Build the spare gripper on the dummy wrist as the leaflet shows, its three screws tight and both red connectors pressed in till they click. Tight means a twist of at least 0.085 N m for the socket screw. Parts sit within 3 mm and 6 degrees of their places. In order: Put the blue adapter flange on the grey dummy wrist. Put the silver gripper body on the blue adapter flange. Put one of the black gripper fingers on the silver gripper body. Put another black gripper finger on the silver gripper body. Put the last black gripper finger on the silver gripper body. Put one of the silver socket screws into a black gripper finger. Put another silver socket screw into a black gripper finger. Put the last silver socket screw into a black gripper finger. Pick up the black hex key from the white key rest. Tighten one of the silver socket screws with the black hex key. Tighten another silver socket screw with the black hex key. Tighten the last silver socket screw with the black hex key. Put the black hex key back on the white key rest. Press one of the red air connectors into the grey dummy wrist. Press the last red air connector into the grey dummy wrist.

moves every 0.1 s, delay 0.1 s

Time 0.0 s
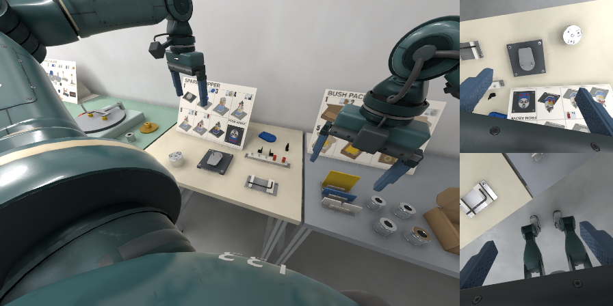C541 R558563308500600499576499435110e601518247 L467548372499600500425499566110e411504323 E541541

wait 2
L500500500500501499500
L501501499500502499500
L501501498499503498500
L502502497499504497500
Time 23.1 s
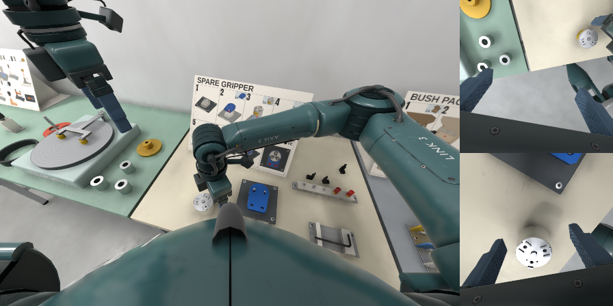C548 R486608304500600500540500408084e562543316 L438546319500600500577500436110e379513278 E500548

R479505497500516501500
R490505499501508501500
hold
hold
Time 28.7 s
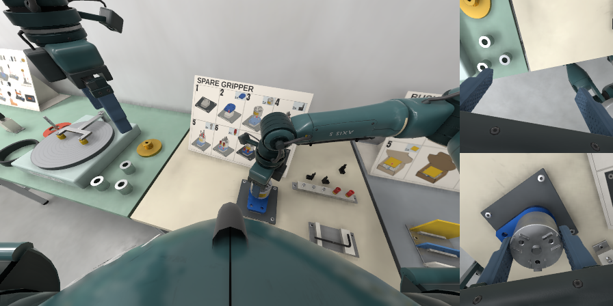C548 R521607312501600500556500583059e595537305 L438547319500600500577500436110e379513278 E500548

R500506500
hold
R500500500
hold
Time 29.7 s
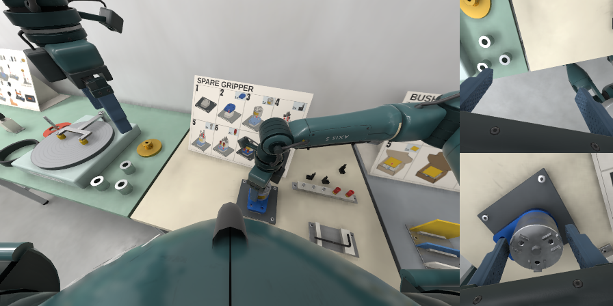C548 R521610312501600499556500583076e595539306 L438547319500600500577500436110e379513278 E500548

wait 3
R500499500
hold
R500497500
R500493500
R501487500
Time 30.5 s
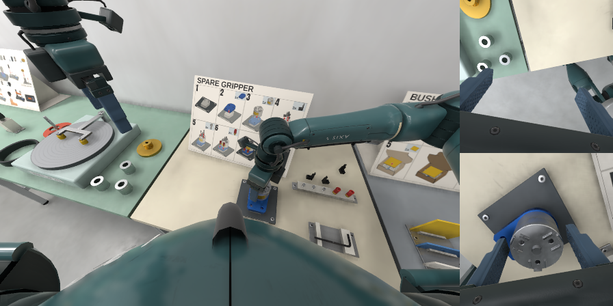C548 R521609312501600499556500583076e595539306 L438547319500600500577500436110e379513278 E500548

R503480501500501500500
R511479504500504500460
R524483507500509500460
R537491511500514500460
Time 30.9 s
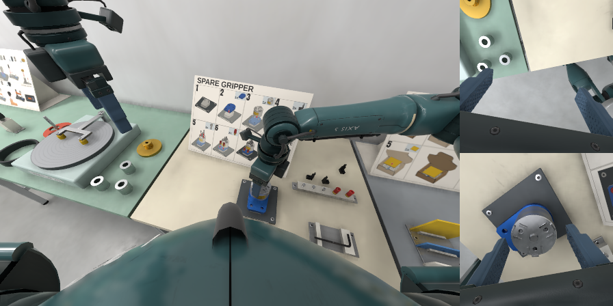C548 R523602313501600500558500581075e597535304 L438547319500600500577500436110e379513278 E500548

R547498515500517500466
R552503517500519500500
R553506517500520500500e531501467
R554507517500520500500
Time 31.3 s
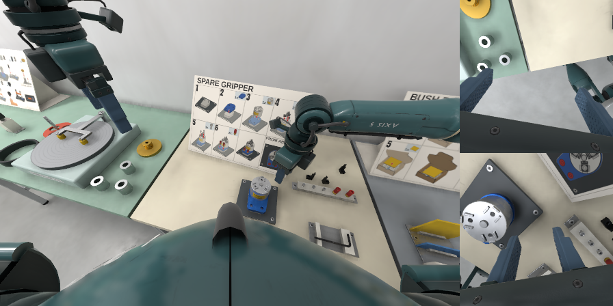C548 R541600318500600500575500566039e611535293 L438547319500600500577500436110e379513278 E500548

R554508517501520500500
R554509517501520500500
R554509517500519499500
R554509517500519499500
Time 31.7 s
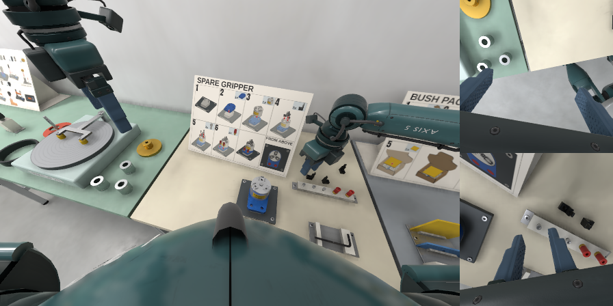C548 R563603326500600500591500541032e622536279 L438546319500600500577500436110e379513278 E500548

R553509516500520500500
R553509516500520500500
R554509517500520500500
R550510516501519500500e503500493 Le500500500
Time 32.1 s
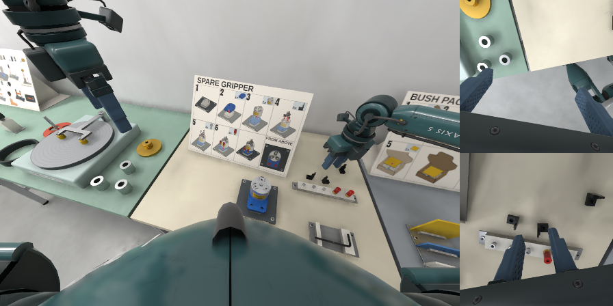C548 R586607333500600499599500514032e626538271 L438546319500600500577500436110e379513279 E500548

R545510515501517499500
R535509512501513499500
R521508506500508500500
R510506503
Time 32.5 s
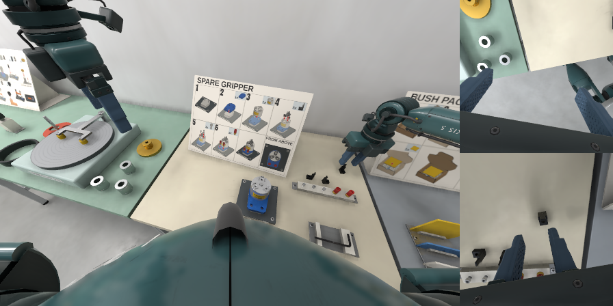C548 R605611339500600500599500489032e627539269 L438546319500600500577500436110e379513278 E500548

hold
R500501500500500499500
hold
hold
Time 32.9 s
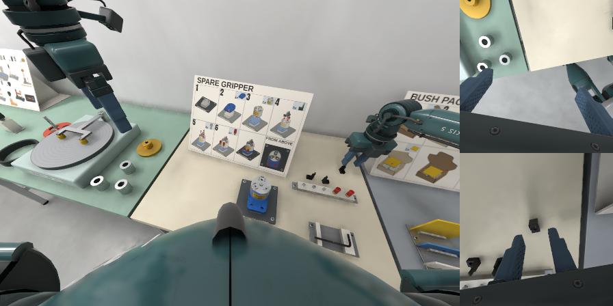C548 R607613340500600500599500487032e627539269 L438546319500600500577500436110e379513278 E500548

R499505500
R498511500
R498519500
R499522501
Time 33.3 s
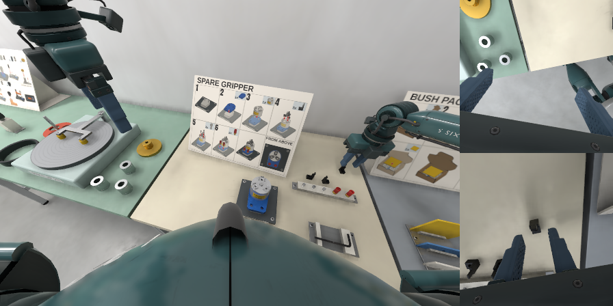C548 R607615340500600500599500487032e627540270 L438546319500600500577500436110e379513279 E500548

R500520500500499500500
R500515500
R500508500
hold
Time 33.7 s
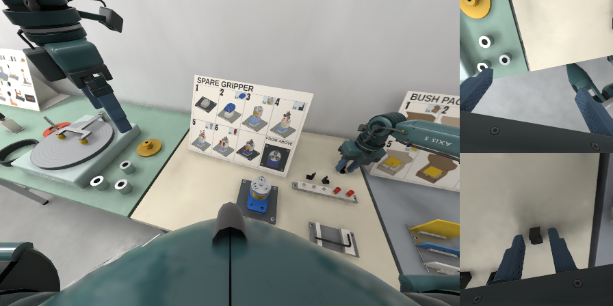C548 R606623340500600500599500487032e626542271 L438546319500600500577500436110e379513278 E500548

hold
R500500500500500500468
hold
hold
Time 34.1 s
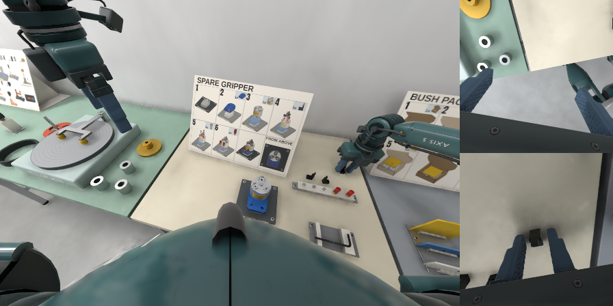C548 R607624340500600500599500487025e626543272 L438546319500600500577500436110e379513278 E500548

hold
hold
hold
R499499500
R499495499
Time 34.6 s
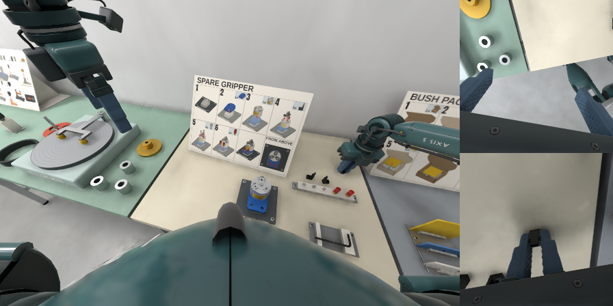C548 R606624340500600500599500487013e625543272 L438546319500600500577500436110e379513278 E500548

R497490499500499500500
R487483495500496500500
R475478491500492500500
R462477486500488500500
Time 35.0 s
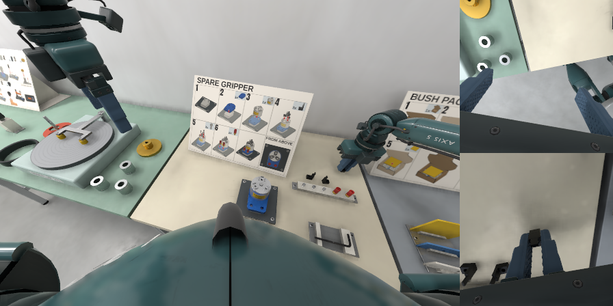C548 R603619338500600500600500492013e626541270 L438546319500600500577500436110e379513278 E500548

R452478483500485500500e500492501
R447482481499483500500e499493506
R446484480499483501500e495495510
R447487480499483501500e493497514
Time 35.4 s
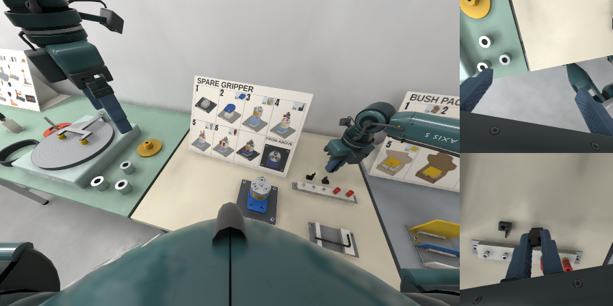C548 R583610331501600500599499514013e626539271 L438547319500600500577500436110e379513279 E500548

R447487480500483500500e490496519
R446487480500483500500e486494524
R446487480500482501500
R446487480499483501500
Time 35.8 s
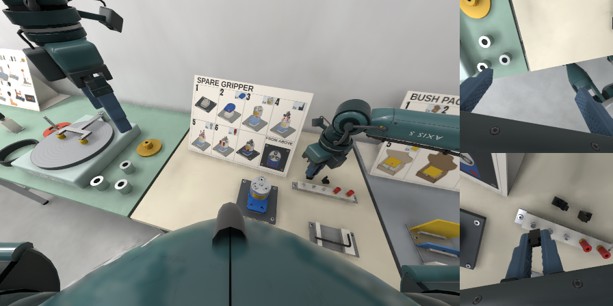C548 R564605323501600501594499534013e622537278 L438546319500600500577500436110e379513279 E500548

R446487480499483500500
R446487480500483500500
R448488481500483500500e467490534
R454492483500485500500
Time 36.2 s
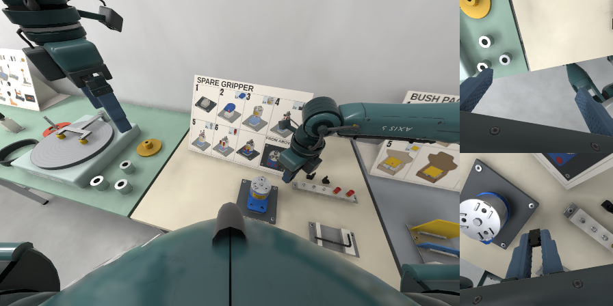C548 R538599314501600500581499559013e612534291 L438546319500600500577500436110e379513278 E500548

R462497486500488501500
R476502491499492501500
R489504496
R497503499
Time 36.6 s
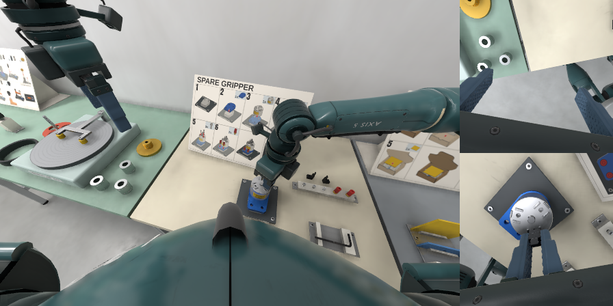C548 R525598309500600500570500571013e600532302 L438546319500600500577500436110e380513279 E500548

hold
hold
hold
R499502501
R499505502500499500500
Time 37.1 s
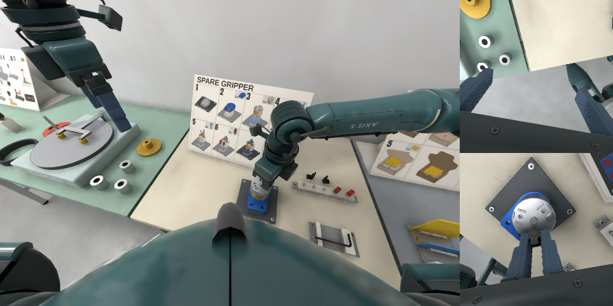C548 R525598309500600500570500571013e599533302 L438546319500600500577500436110e379513279 E500548

R499507502
R500507501
R500504500
hold
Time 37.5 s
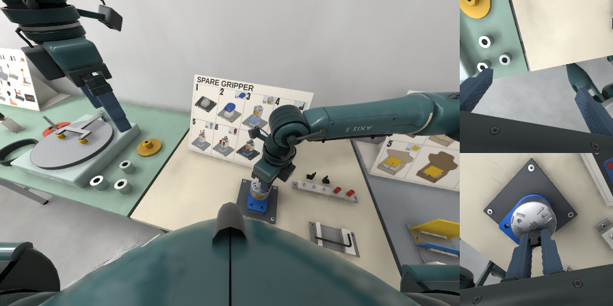C548 R524601309500600500570500572013e599534303 L438546319500600500577500436110e379513278 E500548

hold
R500500500500500500510
R500500500500500500509
hold
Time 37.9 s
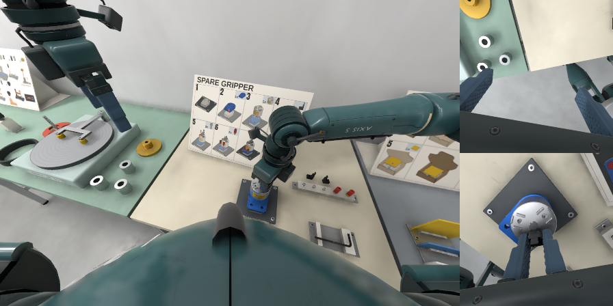C548 R524601309500600500570500572022e599534303 L438546319500600500577500436110e379513278 E500548

hold
R500501500
hold
R500501500
hold
R500498500
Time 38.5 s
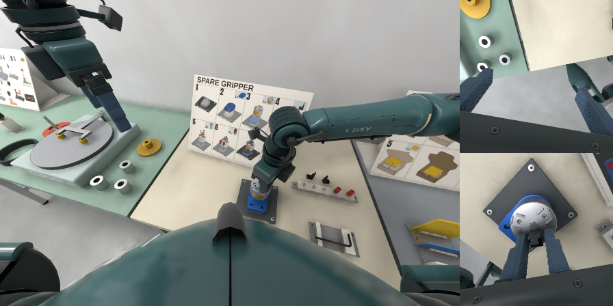C548 R524601309500600500570500572022e599534303 L438546319500600500577500436110e379513279 E500548

R500493500
R500486500500501500500
R501479500500502500500
R505477502500508500510
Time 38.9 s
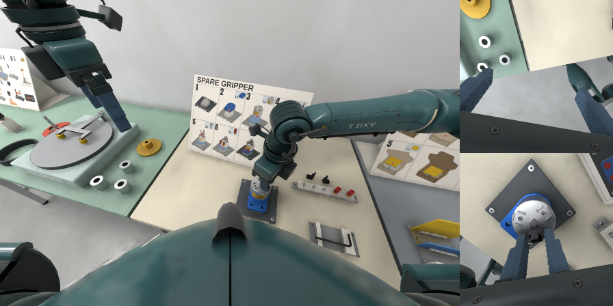C548 R524597309500600500570500571022e599533303 L438546319500600500577500436110e379513279 E500548

R512481506500517500500
R520490510500527500500
R527498513500536500500e521498483
R530505514500541500500e523501481
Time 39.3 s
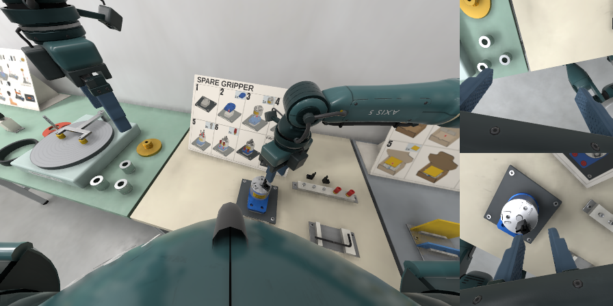C548 R530591312500600500588500548032e603530299 L438546319500600500577500436110e379513278 E500548

R531509514500542500500e521504481
R531513514500542500500e518506482
R531515514500543500500
R530515514500543500500
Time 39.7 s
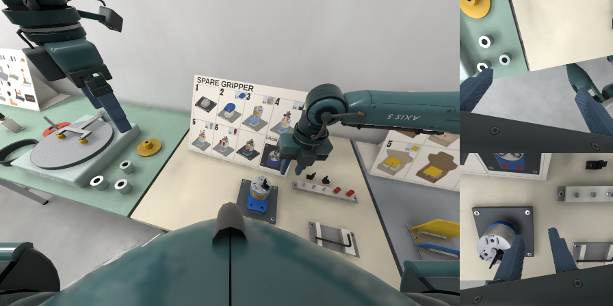C548 R543595318500600500599500488032e612531291 L438546319500600500577500436110e379513278 E500548

R530516514500543500500
R531516515500543500500
R531516515500542500500
R531515514500542500500
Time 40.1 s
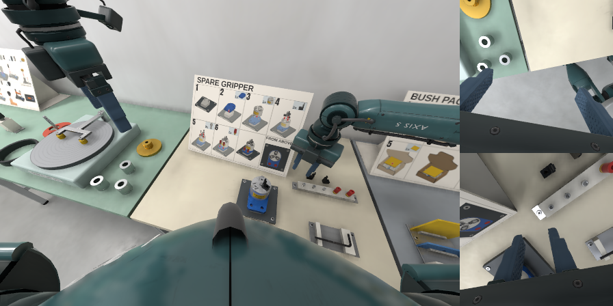C548 R556602324500600500574500432032e618535284 L438546319500600500577500436110e379513278 E500548

R531515514500543500500e508503488
R529516514500541500500
R526516513501537500500
R520514509501528500500
